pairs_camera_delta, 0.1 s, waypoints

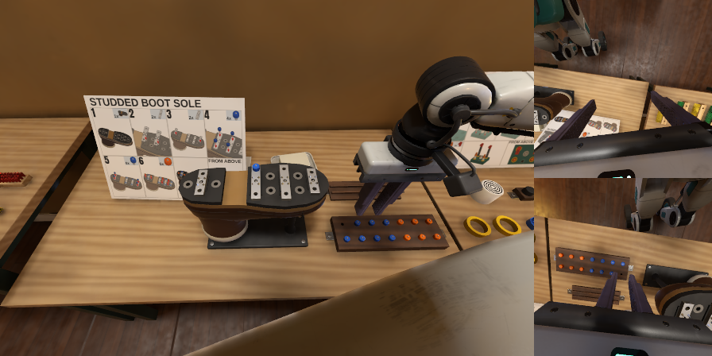R 211 61 459, 0 61 79, -100 2 -2, 26. L -453 66 227, 0 62 79, -95 25 -19, 128. Base. Head -18 52. Camera 1308, 0 -62 -79

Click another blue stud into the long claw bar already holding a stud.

R: position x=+0 y=+62 z=+79 rotation rx=-0.3 ry=+0.2 rz=+0.1 | L: position x=+0 y=+0 z=+0 rotation rx=+0.0 ry=+0.0 rz=+0.0 | base forward=+0 left=+0 turn_left=-0.1 | head pan=+0.9 tilt=-0.5
